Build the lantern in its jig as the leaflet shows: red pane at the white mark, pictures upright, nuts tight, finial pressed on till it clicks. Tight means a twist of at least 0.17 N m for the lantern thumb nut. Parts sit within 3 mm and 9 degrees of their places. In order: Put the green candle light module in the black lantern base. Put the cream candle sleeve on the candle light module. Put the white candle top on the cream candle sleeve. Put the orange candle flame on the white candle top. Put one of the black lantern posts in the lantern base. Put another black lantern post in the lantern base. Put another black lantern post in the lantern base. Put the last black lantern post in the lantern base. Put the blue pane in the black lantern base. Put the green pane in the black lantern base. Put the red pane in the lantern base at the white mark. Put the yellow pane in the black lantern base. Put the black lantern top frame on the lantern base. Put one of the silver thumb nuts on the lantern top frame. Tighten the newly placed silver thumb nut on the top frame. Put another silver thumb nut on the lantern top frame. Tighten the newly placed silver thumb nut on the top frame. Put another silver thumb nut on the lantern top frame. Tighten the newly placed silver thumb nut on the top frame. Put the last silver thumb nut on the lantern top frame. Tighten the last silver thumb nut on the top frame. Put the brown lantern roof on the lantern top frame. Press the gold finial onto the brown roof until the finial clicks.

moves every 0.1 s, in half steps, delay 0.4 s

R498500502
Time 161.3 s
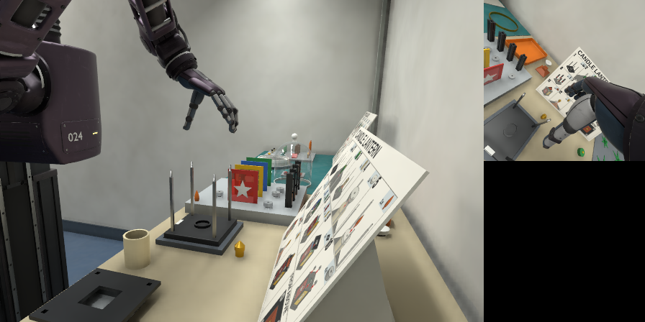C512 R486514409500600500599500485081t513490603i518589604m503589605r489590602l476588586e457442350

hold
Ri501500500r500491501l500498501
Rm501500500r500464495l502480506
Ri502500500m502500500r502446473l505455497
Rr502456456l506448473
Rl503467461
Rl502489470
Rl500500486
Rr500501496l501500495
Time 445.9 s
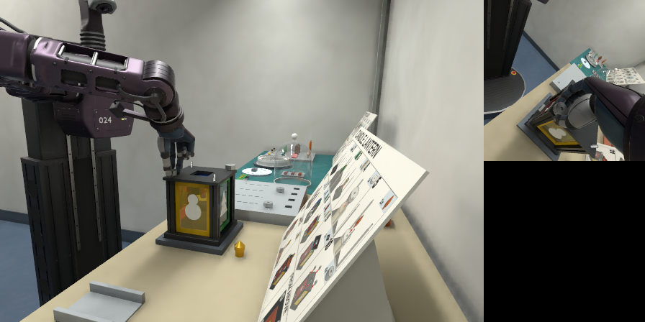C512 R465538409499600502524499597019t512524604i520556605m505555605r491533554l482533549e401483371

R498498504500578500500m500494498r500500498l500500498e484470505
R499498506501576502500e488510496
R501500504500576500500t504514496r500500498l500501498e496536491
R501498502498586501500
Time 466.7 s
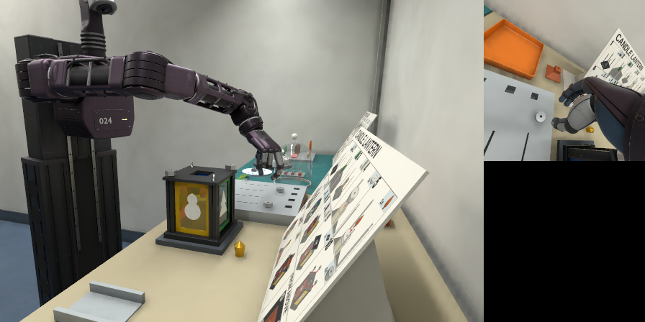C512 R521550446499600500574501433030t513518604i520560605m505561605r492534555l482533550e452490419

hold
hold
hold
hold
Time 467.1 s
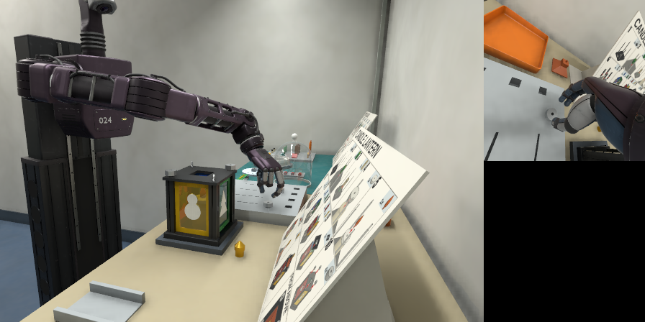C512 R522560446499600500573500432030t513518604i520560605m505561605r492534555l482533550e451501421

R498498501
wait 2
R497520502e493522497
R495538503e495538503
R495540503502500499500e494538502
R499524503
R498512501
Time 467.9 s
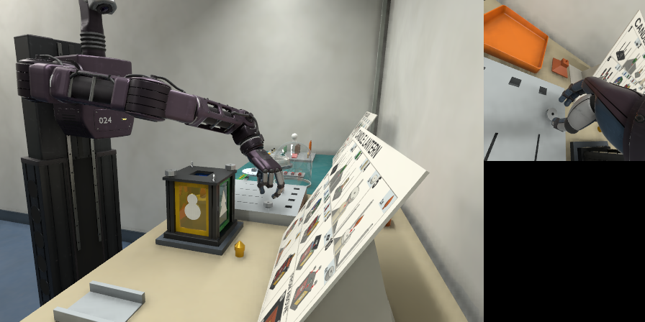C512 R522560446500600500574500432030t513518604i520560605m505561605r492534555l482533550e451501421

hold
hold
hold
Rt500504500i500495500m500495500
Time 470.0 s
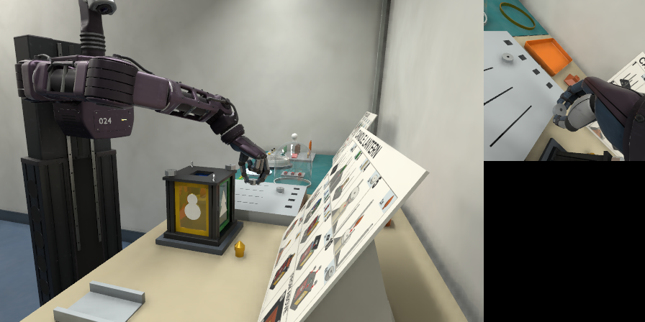C512 R510549443500600500599500489018t512522604i521553605m505553605r492534552l483533547e441493399

R453446490501424502500
R454444492501424502500
R454446492501424502500m500495498r500501499l500501499
R453446490501424502500
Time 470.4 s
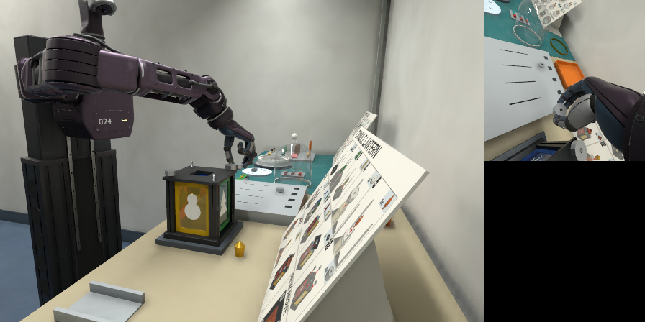C512 R500539440500600500592500540018t512522604i520553605m505552604r492533549l482533544e430487387

R453450490501424502500e496492498
R453452490501424502500e501484502
R454456492501424502500r499501499l500501500e504470507
R454466492499424503500e504462509
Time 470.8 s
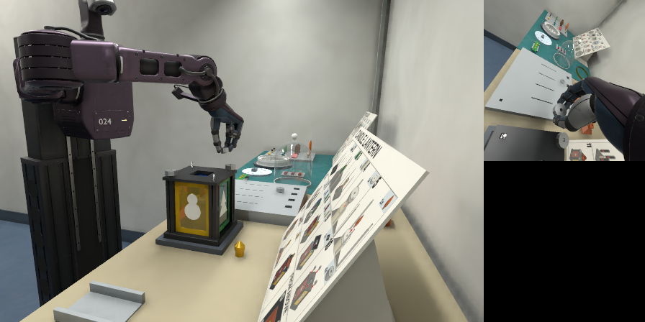C512 R491528438500600500560500580018t512522604i520553605m505552604r492534548l482533543e424485382

R454488492498426501500e509460513
R454514492498426501500e509466513
R461546492501438502500e509472513
R475570495501460502500e509488511
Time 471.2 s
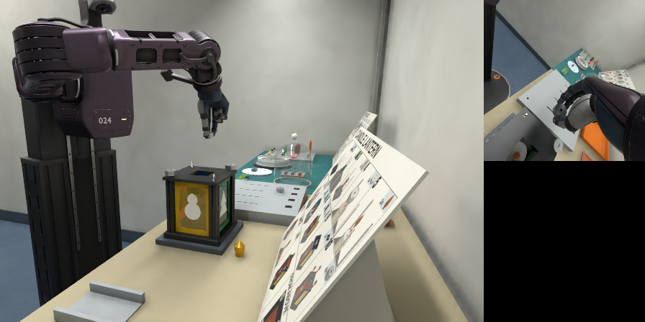C512 R481519435500600500512500599018t512522604i520553605m505552604r492535547l482534543e423483382

R490568499499482503500e510502508
R497546502498494501500e508508504
R499522503
hold
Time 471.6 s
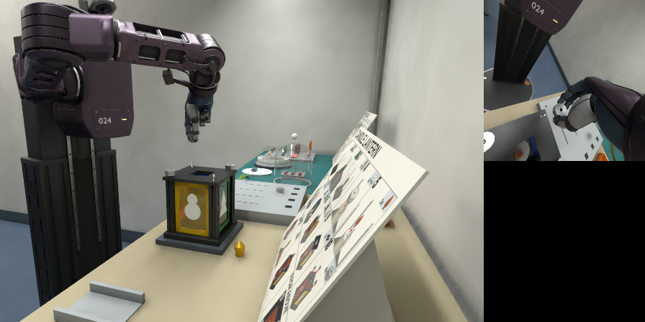C512 R473524433500600500467500594018t512522604i520553605m505552605r491535547l482535543e424476384

hold
hold
hold
hold
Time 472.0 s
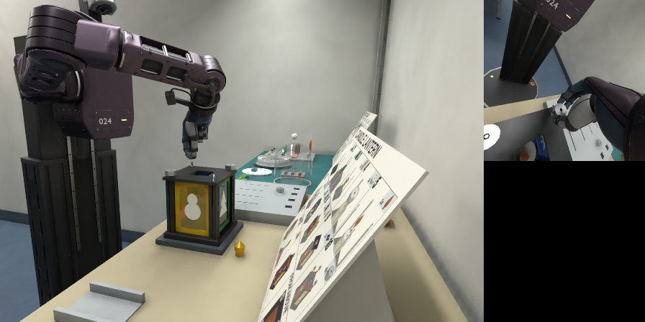C512 R472532433500600500462500593018t512522604i520553605m505552604r491535547l482535543e426476385

R501500504
hold
hold
hold
R502502506495500503500
R502504511490500507500
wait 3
Rm500496499r500501499
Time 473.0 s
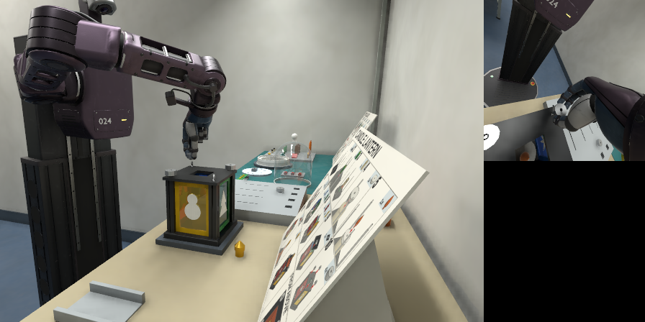C512 R472532433499600499462501593018t512522604i520553605m505552604r491535547l482535543e426477385

hold
hold
R499500503498500501500
R498504501
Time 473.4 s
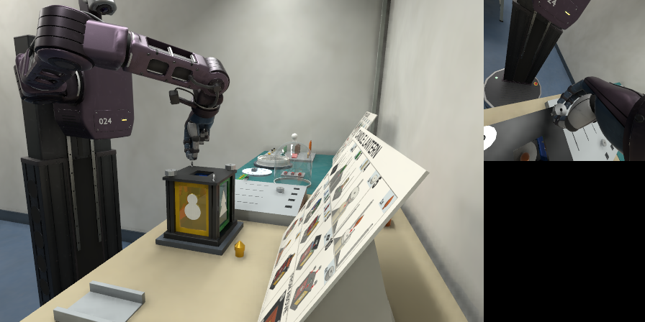C512 R473533434497600495462503593018t512522604i520553605m505552605r491535547l482535543e428476387

R499508503
R499510503
R499512503
R499512503
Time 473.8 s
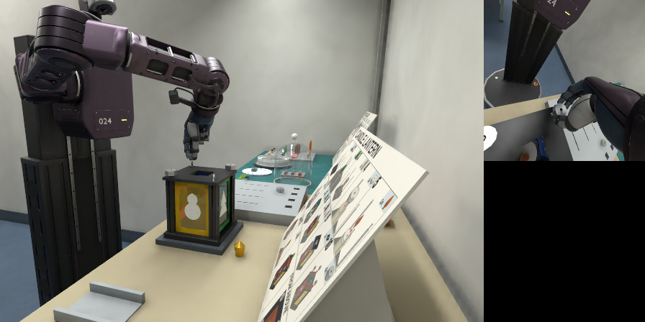C512 R473533434497600495462503593018t512523604i520553605m505553605r491536547l482535543e428476387

R499512503
R499508503
R499504503
hold
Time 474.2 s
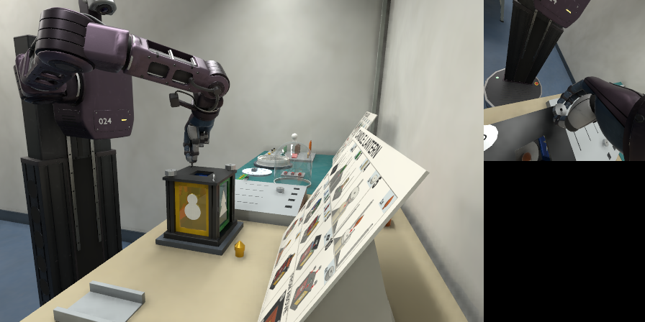C512 R473535434496600495462504593018t512523604i520553605m505553605r491536547l482535543e428477387

hold
R499502503498542497500e474484481
R499502503494584494500
R498500501496608493500e433454463
R499500503497610492500
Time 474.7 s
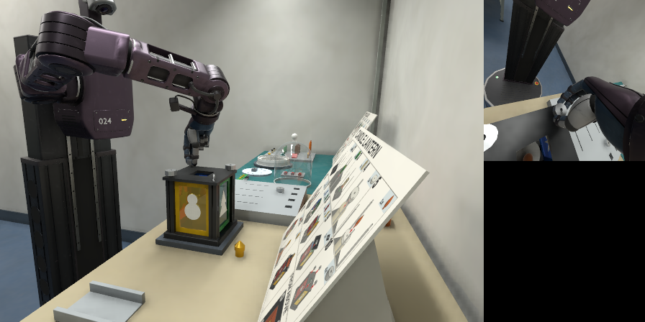C512 R473537434496600495462504593018t512523604i520553605m505553605r491536547l482535543e429478387

R499500503497612492500t504514496e454408506
R501500504497604492500
R501500504499576496500
R499500506499546498500
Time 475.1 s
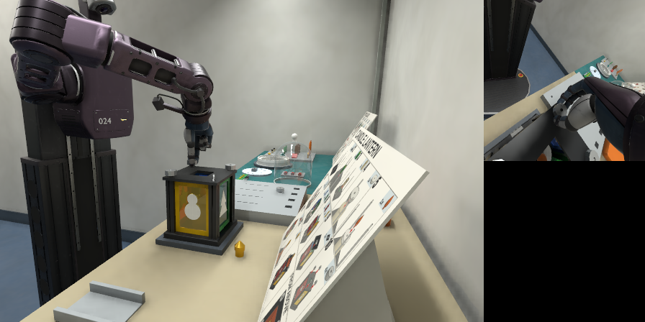C512 R473537434497600493507507600018t511523604i520553605m505553605r491536547l482535543e421473382

R499500503499530498500
R498500501497526499500t505516496e513454549
R497500502497524499500e506476527
R498502504500524500500e501496504
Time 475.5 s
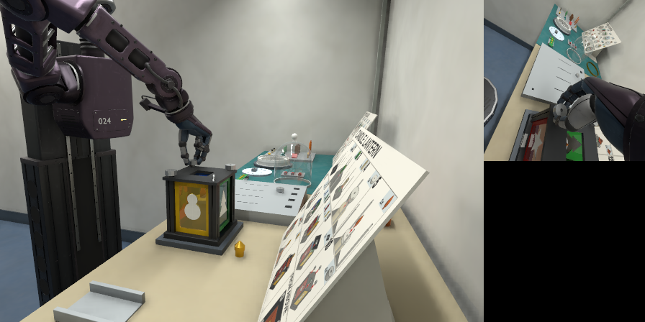C512 R473537434497600494568506573018t512522604i520552605m505553605r491536547l482535543e415453388

R498502504500524500500
R499500503499524498500
R499500503496530498500
R498502504496558498500
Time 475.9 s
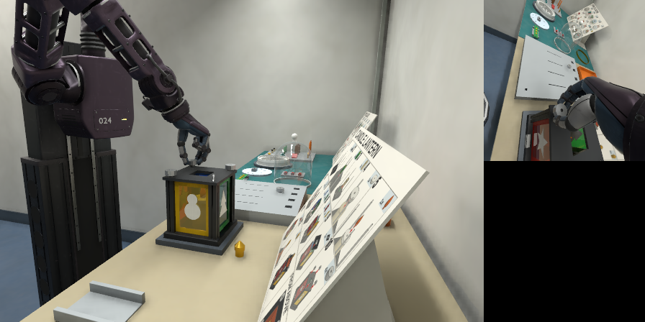C512 R473537434497600494581506558018t512522604i520553605m505553605r491536547l482535543e417444397

R501502504495590496500
R501500504496608493500
R501500504495612492500e565516541
R501500504496610493500t505514496m499494498e572488573
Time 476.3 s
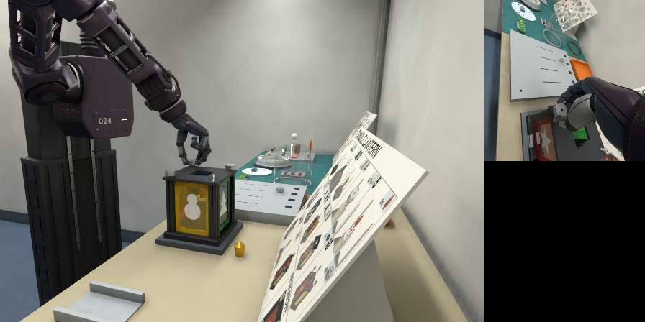C512 R473537434497600494590506543018t512523604i520553605m505553605r491536547l482535543e415449391

R501500504496610493500e571470597
R501500504494612494500e563460619
R501500504494612494500e555466620
R502500503494610494500
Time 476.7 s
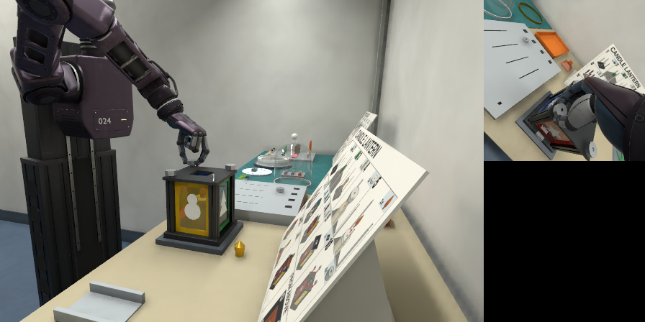C512 R473537434496600495597502477018t512523604i520553605m505553605r491536547l482535543e423456392

R501500502494612494500e541508574
R499500503495610496500e532506575
R501500504495604496500e523498576
R501500504498568497500
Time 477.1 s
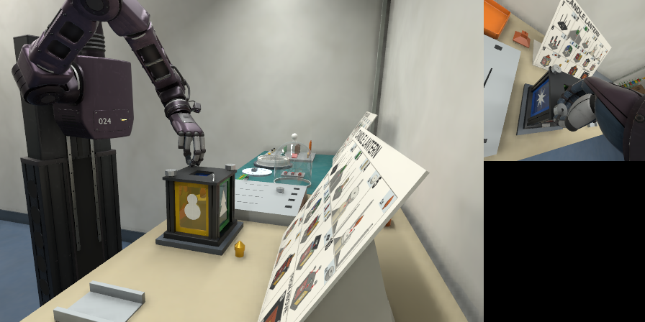C512 R472537434497600495555498417017t512523604i520553605m504553605r491536547l482535543e435449412

R501500504499530498500
hold
hold
R502500503499494503500t502506499i499495499m500497499
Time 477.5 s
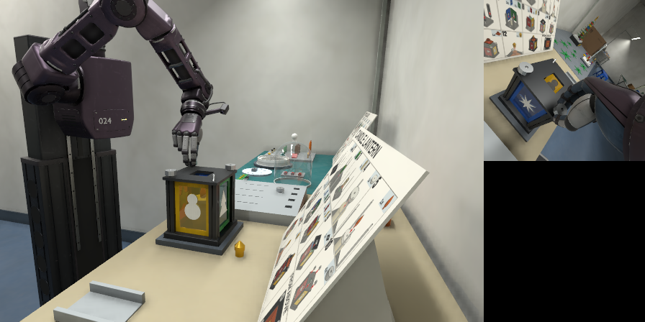C512 R472537434497600494484494401017t513524604i520554605m504553606r491536547l482535543e441449426

R501500502499482503500t499500500i500499500m500499500
R501500502502446503500t500498500i500502500m500502500e491500468
R501500502504408507500t500496500i500504500m500504500e481506431
R501500502504388507500
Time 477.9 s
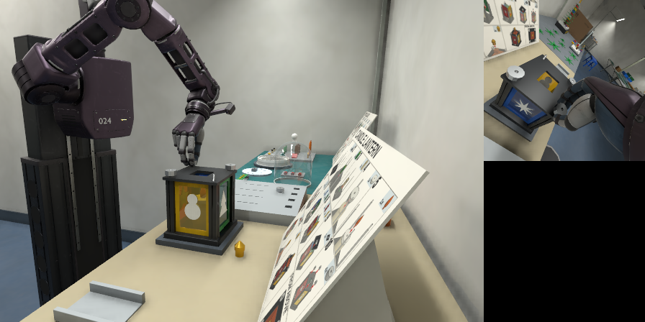C512 R472537434497600494471494404017t513524604i520554605m504554606r491536547l482535543e442450428

R498500501504384507500e461478444
R498498504504382507500t500499500m501502500r500499503l500500502e453482435
R498500504504380507500m501502499l500499503e445516395
R498500501504380507500m501501499r500498506l500499505e435546368
